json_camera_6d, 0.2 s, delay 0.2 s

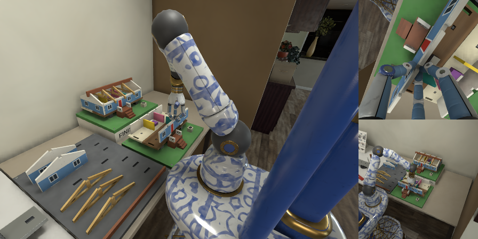R -22 -2 856, -7 90 43, -88 -26 39, 2, tips 0 -13 146, 4 4 146, -6 4 144. Base. Camera 558, 7 -86 -51
{"arm": {"position": [-0.022, -0.002, 0.856], "rotation": [-0.464, 0.350, -0.814, -0.883, -0.257, 0.393], "gripper": 0.002, "thumb": [0.000, -0.013, 0.146], "index": [0.004, 0.004, 0.146], "middle": [-0.006, 0.004, 0.144]}, "base": [0.000, 0.000, 0.000]}

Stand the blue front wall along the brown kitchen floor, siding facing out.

{"arm": {"position": [-0.022, 0.002, 0.859], "rotation": [-0.466, 0.352, -0.812, -0.882, -0.260, 0.393], "gripper": 0.026, "thumb": [0.000, 0.013, 0.129], "index": [-0.024, -0.014, 0.117], "middle": [0.021, -0.012, 0.120]}, "base": [0.000, 0.000, 0.000]}
